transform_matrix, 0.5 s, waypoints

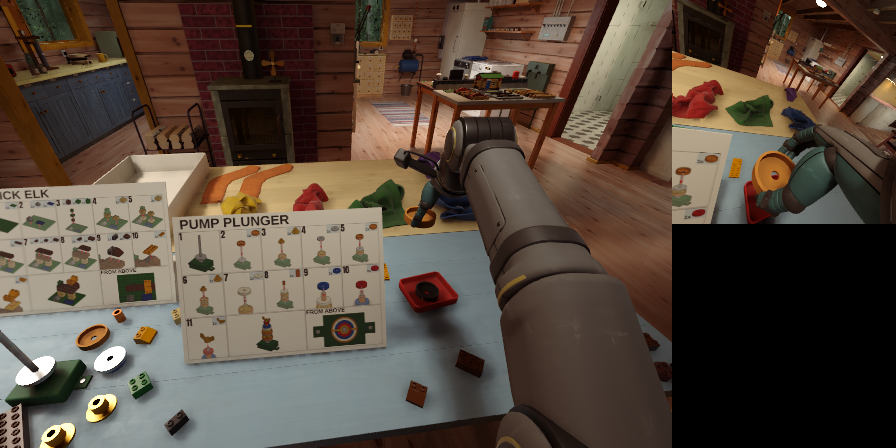R 479 -48 1066, 18 26 -95, 83 -56 0, 49, tips 13 8 104, 20 70 105, 5 70 105. Base. Head -5 34. Camera 28 151 1356, 83 -7 -56, -9 -100 0
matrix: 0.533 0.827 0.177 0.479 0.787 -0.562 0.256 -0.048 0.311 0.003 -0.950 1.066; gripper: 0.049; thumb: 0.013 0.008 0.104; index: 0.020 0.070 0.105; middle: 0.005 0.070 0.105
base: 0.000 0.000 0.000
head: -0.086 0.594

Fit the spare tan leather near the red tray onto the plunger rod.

matrix: 0.487 0.860 0.154 0.433 0.816 -0.510 0.271 0.014 0.311 -0.006 -0.950 1.070; gripper: 0.035; thumb: 0.012 0.018 0.104; index: 0.020 0.065 0.104; middle: 0.005 0.064 0.104
head: -0.084 0.593
